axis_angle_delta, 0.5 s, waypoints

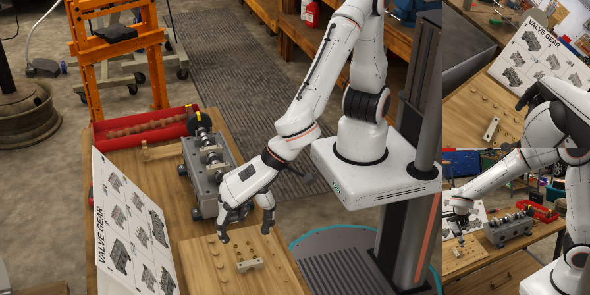R 530 319 110, 0 -1 -100, 100 0 0, 51, tips 22 17 177, 22 116 178, 9 62 105, -14 57 94, -30 56 85. Base. Camera 758 1172 958, -17 -81 -56, -97 24 -5

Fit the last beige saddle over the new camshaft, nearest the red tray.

position: -0.1 2.4 -4.3; rotation: 0.96 -0.21 0.19 0.6; gripper: 5.1; thumb: 0.0 0.0 0.0; index: 0.0 0.0 0.0; middle: 0.0 0.0 -0.1; ring: 0.0 0.0 0.0; little: 0.0 0.0 -0.1
base: 0.0 0.0 0.0
